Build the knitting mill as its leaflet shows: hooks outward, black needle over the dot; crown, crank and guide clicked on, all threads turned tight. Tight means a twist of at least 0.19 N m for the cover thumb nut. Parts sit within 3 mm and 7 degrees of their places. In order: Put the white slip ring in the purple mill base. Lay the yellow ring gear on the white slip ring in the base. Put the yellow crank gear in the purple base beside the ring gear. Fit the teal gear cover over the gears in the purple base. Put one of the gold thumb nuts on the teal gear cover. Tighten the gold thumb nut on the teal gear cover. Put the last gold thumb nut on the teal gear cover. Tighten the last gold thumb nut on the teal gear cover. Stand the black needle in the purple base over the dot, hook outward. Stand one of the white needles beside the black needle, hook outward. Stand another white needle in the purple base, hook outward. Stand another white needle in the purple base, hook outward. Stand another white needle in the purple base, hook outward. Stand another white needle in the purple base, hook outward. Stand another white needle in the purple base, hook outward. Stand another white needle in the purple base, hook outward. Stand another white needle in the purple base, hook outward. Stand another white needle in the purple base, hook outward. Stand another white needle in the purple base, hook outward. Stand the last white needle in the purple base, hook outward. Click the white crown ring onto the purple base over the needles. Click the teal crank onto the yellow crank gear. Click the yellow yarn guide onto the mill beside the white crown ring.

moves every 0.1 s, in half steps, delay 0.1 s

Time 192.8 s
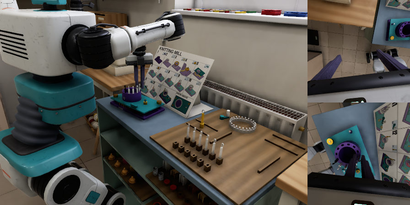C524 R482606530500600500596500527016e514523464 L402561566500600500578500438128e332487540

hold
hold
R500454500
R505418493500502500500
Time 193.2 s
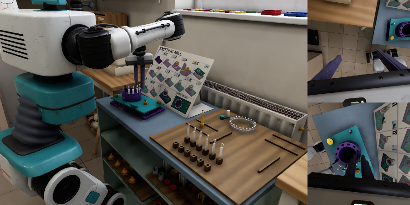C524 R482606530500600500596500527016e514523464 L402561566500600500578500438128e332487540

R523438456500516500500e529456455
R547482416500532500500e555472423
R559502398500540502500e562486405
R558508394498540502500
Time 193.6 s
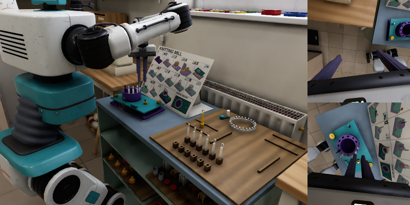C524 R487595520501600501599499515016e521515454 L402561566500600500578500438128e332487540

R556510394498540500500
R557512396498540500500
R559512396498540500500
R558512394498540500500
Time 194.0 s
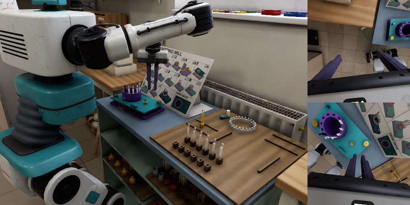C524 R500596497500600501599500484016e532514430 L402561566500600500578500438128e332487540

R556512394498540500500e512512383
R559514396498540500500e502516382
R559512396498540500500
R559512396498540500500
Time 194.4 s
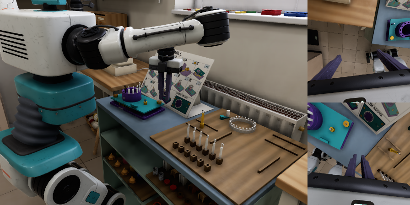C524 R512599474500600501589501455016e535518402 L402560566500600500578500438128e332487540

R557512396498540500500
R557512396496540499500
R557512398496540499500
R554512404498536500500
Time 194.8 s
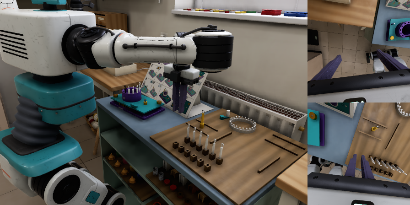C524 R525601451500600501571501430016e528527375 L402561566500600500578500438128e332487540

R533508440498522500500
R511504480
R502500500498500498500
hold
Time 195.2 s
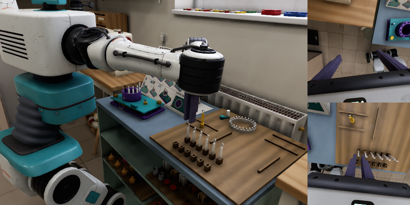C524 R532603437499600501558501418016e521533363 L402560566500600500578500438128e332487540

hold
R502522500
R502542500
R500548500
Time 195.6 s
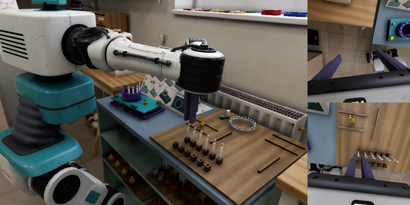C524 R532605438500600500558500419016e521533363 L402561566500600500578500438128e332487540

R500544500
R500530500
R500514500
R500504500
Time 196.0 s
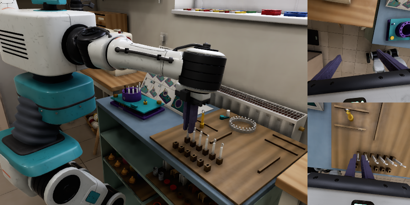C524 R532614437500600500558500419016e522533364 L402561566500600500578500438128e332487540

hold
R500500500500500500484
hold
hold
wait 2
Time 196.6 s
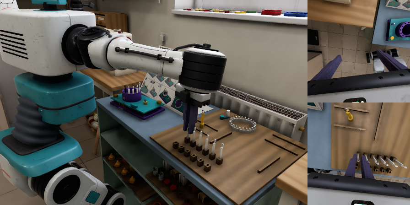C524 R532615437500600500558500419013e522533364 L402561566500600500578500438128e332487540

hold
hold
hold
R500466500
R497436507500496500500
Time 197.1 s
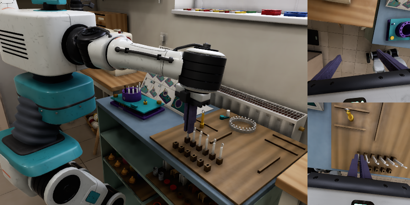C524 R532614438500600500558500419007e522533364 L402561566500600500578500438128e332487540

R475440544500476500500
R453460584498456500500e549458581
R443468604498446500500e555446607
R442468606500446500500e544444613
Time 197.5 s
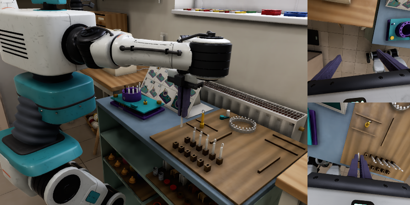C524 R525602450500600499575499434007e527529372 L402560566500600500578500438128e332487540

R441470604502446500500e530450617
R441470604502446502500e518454617
R441470604500446502500
R442468606502446502500
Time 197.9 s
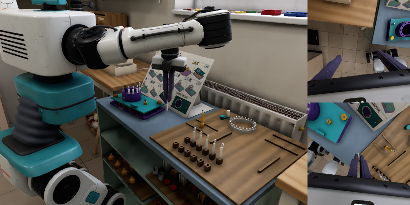C524 R512595473500600499596499470007e534517399 L402561566500600500578500438128e332487540

R441470604502446502500
R443470604502446502500
R443470604502446500500e468480608
R441468604502446500500e460484606
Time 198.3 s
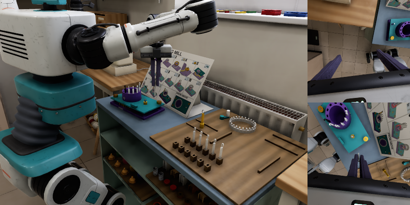C524 R500588497500600499599500512007e532511426 L402561566500600500578500438128e332487540

R441472604502446500500e453490601
R443478604502446502500e445498600
R444486606502446502500
R445498602502448500500
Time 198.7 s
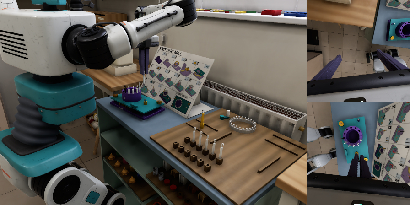C524 R487583520500600499585501552007e521509450 L402561566500600500578500438128e332487540

R459520575502462500500
R480540542502480500500
R497554517504492499500
R501556504
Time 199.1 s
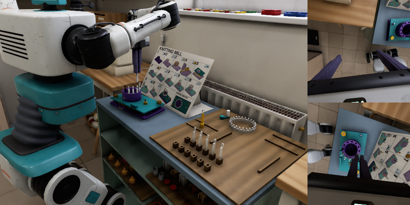C524 R479588534500600499570501571007e510514466 L402561566500600500578500438128e332487540

R502536500
R502512500500500500500
hold
R500500500
hold
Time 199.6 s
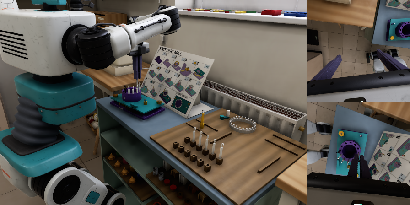C524 R479595534500600500570500572007e510518466 L402561566500600500578500438128e332487540

hold
R500502500
R500504500
R500506500
R500506500
R500508500
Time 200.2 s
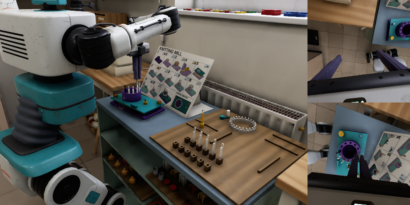C524 R479595534500600500570500572007e510518466 L402561566500600500578500438128e332487540

R500510500
hold
hold
hold
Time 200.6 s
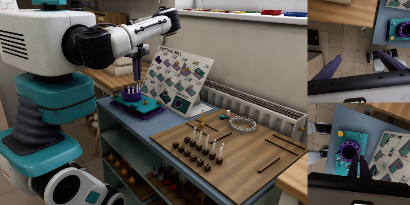C524 R479597534500600500570500572007e510519467 L402561566500600500578500438128e332487540

R500514500
R500528500
R500534500
R500532500
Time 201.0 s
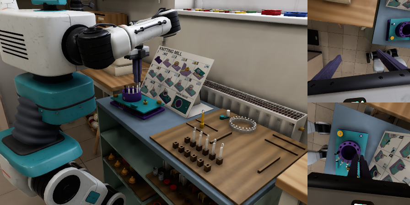C524 R479600534500600500570500572007e510521467 L402561566500600500578500438128e332487540

R500522500
R500512500500500500510
R500506500500500500509
hold
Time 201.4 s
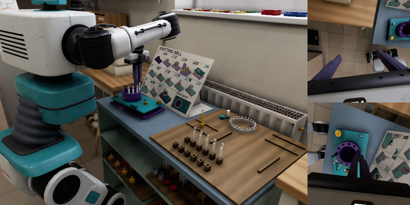C524 R479605534500600500570500572007e510523467 L402561566500600500578500438128e332487540

hold
hold
hold
hold
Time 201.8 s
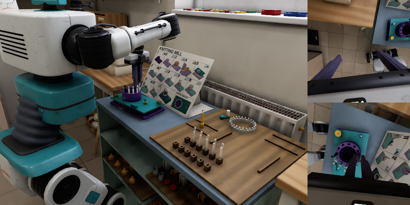C524 R479605534500600500570500572016e510523467 L402561566500600500578500438128e332487540

hold
hold
R500454500
R505416493500504500500
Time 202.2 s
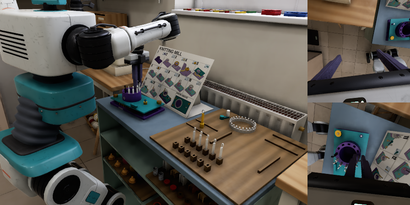C524 R479605534500600500570500572016e510523467 L402561566500600500578500438128e332487540

R525438456500522500500
R547484416500540500500e561470426
R559504398500550500500
R560508393498552500500
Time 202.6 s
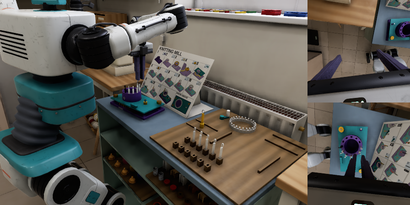C524 R484594525500600501580499559016e518515458 L402561566500600500578500438128e332487540

R559512396498550500500
R559512396498550500500
R560512395498552500500
R559512396498552502500e529504388
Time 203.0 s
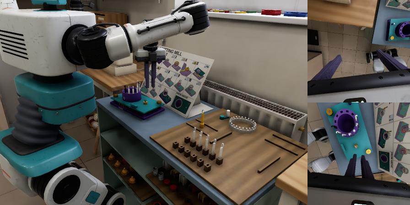C524 R497595502501600501597499525016e530514435 L402561566500600500578500438128e332487540

R559512396498550500500e520506383
R558512394498550500500e511516379
R558512394498552500500
R559512396498550500500
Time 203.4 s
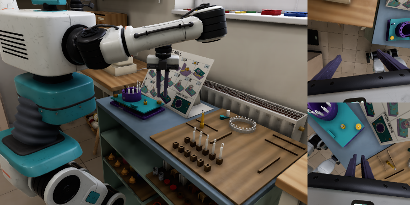C524 R510598479500600501599500486016e535516408 L402561566500600500578500438128e332487540

R560512395496550501500
R559512396496550501500
R559512396498550498500
R560512395498550498500
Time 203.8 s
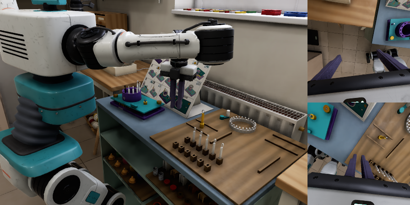C524 R523600456499600501586501449016e530525381 L402561566500600500578500438128e332487540

R559512398498550500500
R554512406498546500500
R533510440498528498500
R511504480498510498500
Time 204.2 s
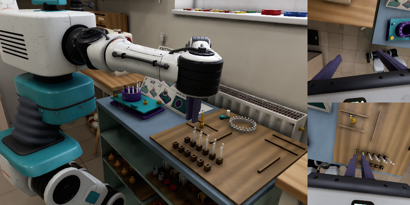C524 R535603434499600501562501421016e518535360 L402560566500600500578500438128e332487540

hold
hold
hold
R500520500
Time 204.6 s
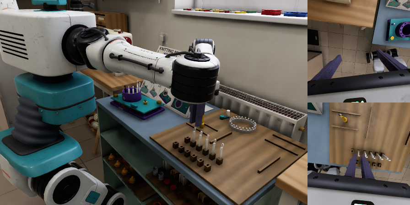C524 R537603431500600500558500419016e517536359 L402561566500600500578500438128e332487540

R500542500
R502550500
R502546500
R500528500
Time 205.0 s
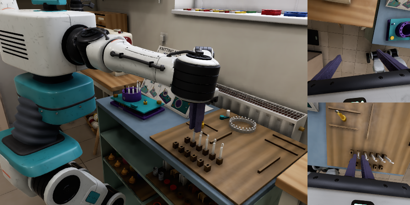C524 R537610431500600500558500419016e517536359 L402561566500600500578500438128e332487540

R500512500
R500504500
hold
hold
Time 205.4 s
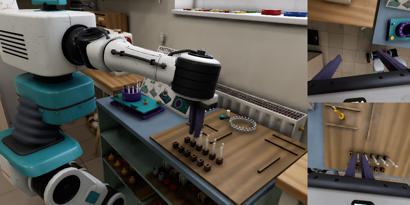C524 R537615431500600500558500419016e518535359 L402561566500600500578500438128e332487540

R500500500500500500484
hold
hold
hold
hold
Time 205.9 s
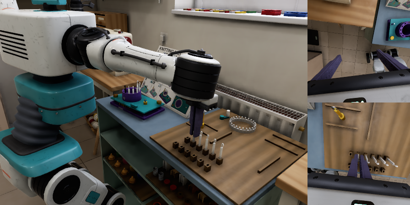C524 R537615431500600500558500419008e518535359 L402561566500600500578500438128e332487540

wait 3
R500466500
R495436507500496500500
R472442543498472500500
R451462585498448500500
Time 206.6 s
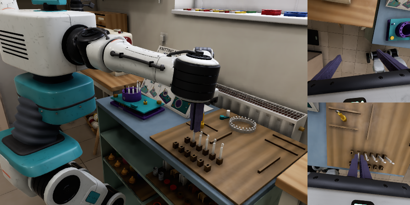C524 R536607432500600501559500419007e517535359 L402560566500600500578500438128e332487540

R439470603498438500500e559452594
R437472603500436502500e552444601
R437472603502436502500e541440607
R437472603502436502500
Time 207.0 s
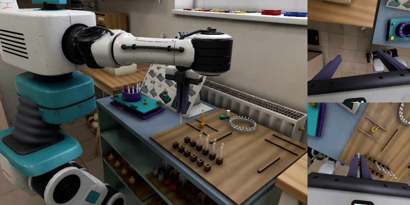C524 R524600452501600499588499453007e529525378 L402560566500600500578500438128e332487540

R438470605502436502500
R438472605502436502500
R437472603502436502500
R437472603500436502500e486468620
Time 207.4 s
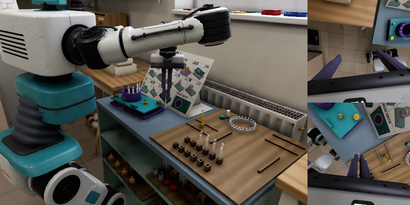C524 R511593475501600499600499500007e534515405 L402560566500600500578500438128e332487540

R440472605500436500500e476470617
R440470605502438500500
R437470603502438502500
R439472603502436502500
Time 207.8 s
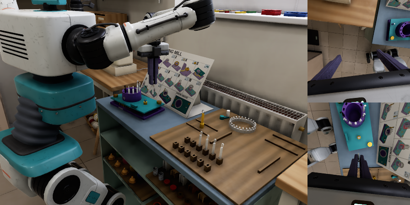C524 R497587499501600499588500548007e529509433 L402561566500600500578500438128e332487540

R439476603502436500500
R438482605502436500500
R440490605502436500500
R445502598502440500500
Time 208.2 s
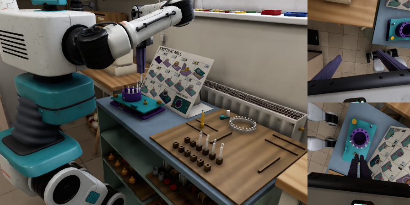C524 R483582522500600499554501584007e517510456 L402560566500600500578500438128e332487540

R462524567504460499500
R485546531504480499500e481522523
R500558510e499524508
R503558504e503526506
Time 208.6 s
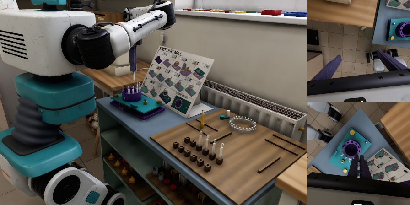C524 R474587536500600500525500597007e506514469 L402561566500600500578500438128e332487540

R500538500
hold
hold
hold
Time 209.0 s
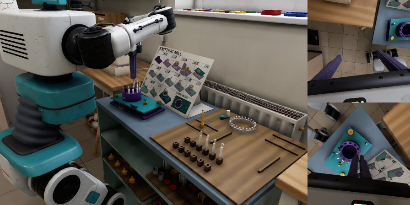C524 R474595537500600500525500597007e506518470 L402561566500600500578500438128e332487540

hold
R502502500
R502506500
R502508500
R500506500
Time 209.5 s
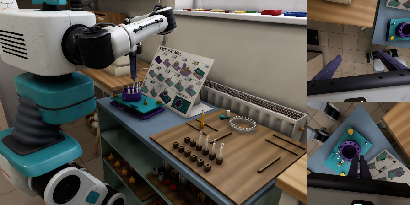C524 R474595537500600500525500597007e507518469 L402561566500600500578500438128e332487540

R500506500
R500508500
R500506500
hold
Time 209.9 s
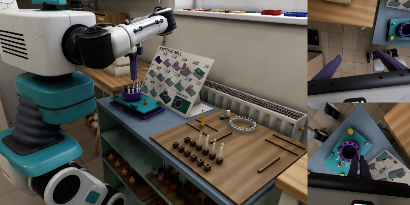C524 R474597537500600500525500597007e507519470 L402561566500600500578500438128e332487540

hold
R500522500
R500538500
R502530500
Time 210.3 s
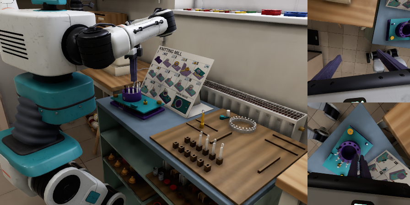C524 R474600537500600500525500597007e507520470 L402561566500600500578500438128e332487540

R500514500500500500510
R500506500500500500509
R500502500
hold
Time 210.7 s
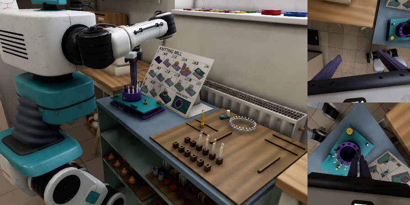C524 R474603537500600500525500597007e507523470 L402561566500600500578500438128e332487540

hold
hold
hold
hold
R500454500
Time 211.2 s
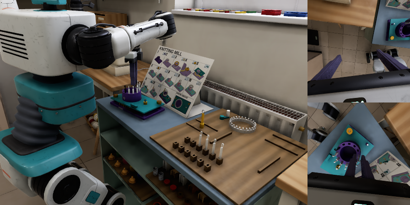C524 R474603537500600500525500597016e507523470 L402561566500600500578500438128e332487540

R505416493500498500500
R528438457500490500500
R550484417498482500500
R561506399498478500500
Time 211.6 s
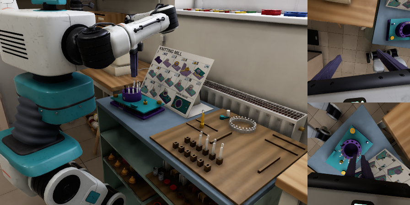C524 R476591533500600501522499598016e511516466 L402561566500600500578500438128e332487540

R563510397498478500500e570496406
R563512397498478500500e561498401
R563514397498476500500e553504399
R561514397498476500500
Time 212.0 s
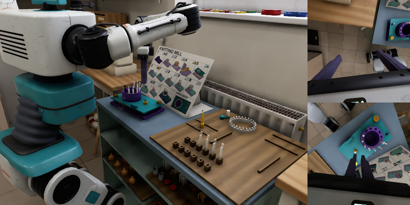C524 R490593511500600501505499600016e526515445 L402561566500600500578500438128e332487540

R561514397498478500500
R563514397498478500500
R563514397496476501500
R561512397496476499500
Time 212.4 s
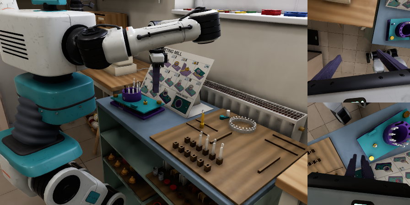C524 R503596488500600501487499599016e535519419 L402561566500600500578500438128e332487540

R561512397498478498500e496518383
R561512399498478500500e485518381
R561512399498478500500
R561514399498478498500
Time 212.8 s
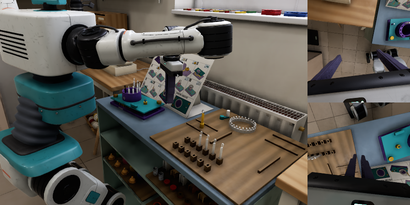C524 R517598466500600501470499595016e534523392 L402561566500600500578500438128e332487540

R561512397498478498500
R561512397498478500500
R561512399498478500500
R561514401498478498500
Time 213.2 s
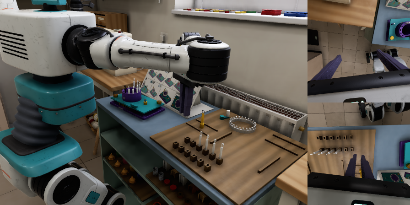C524 R530601443499600501454499589016e524531368 L402560566500600500578500438128e332487540

R556512408498480498500
R533508442498488498500
R511504482
hold
